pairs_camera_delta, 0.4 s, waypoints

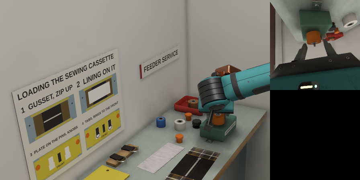R 291 78 1274, 26 31 91, -96 -1 28, 56. Camera 661, -7 -93 -37

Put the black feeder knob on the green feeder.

position x=-13 y=-19 z=-2 rotation rx=-13.7 ry=-12.3 rz=-8.5 grip=-4
